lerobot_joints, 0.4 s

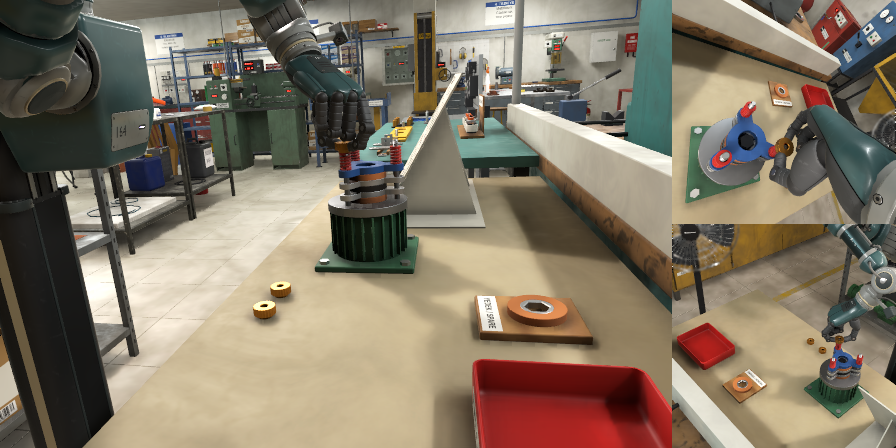R joints 131 28 -123 125 86 -87 133, 455 -91 168, 0 0 -100, 71 -71 0, 9, tips 20 31 106, 18 65 107, 6 45 63, -10 43 56, -22 42 51. Torso joints 610. Base. Camera 484 -772 264, -6 96 -28, 100 5 -7
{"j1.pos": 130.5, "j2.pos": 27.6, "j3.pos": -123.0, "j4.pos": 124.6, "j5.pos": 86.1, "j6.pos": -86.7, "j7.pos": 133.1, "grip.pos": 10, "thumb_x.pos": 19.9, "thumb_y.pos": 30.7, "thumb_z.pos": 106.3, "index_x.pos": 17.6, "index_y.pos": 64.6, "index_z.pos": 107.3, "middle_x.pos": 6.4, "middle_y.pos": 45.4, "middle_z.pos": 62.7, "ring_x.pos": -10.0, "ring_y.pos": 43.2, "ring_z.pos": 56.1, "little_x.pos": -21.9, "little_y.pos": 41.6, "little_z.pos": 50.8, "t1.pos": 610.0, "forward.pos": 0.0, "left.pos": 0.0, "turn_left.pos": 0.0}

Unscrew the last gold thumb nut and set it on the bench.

{"j1.pos": 130.9, "j2.pos": 30.0, "j3.pos": -123.0, "j4.pos": 126.6, "j5.pos": 83.0, "j6.pos": -84.8, "j7.pos": 128.4, "grip.pos": 0, "thumb_x.pos": 18.4, "thumb_y.pos": 58.7, "thumb_z.pos": 88.2, "index_x.pos": 24.6, "index_y.pos": 35.4, "index_z.pos": 86.2, "middle_x.pos": 6.4, "middle_y.pos": 45.5, "middle_z.pos": 62.7, "ring_x.pos": -10.3, "ring_y.pos": 42.6, "ring_z.pos": 55.7, "little_x.pos": -21.5, "little_y.pos": 41.6, "little_z.pos": 50.7, "t1.pos": 610.0, "forward.pos": 0.0, "left.pos": 0.1, "turn_left.pos": 0.0}
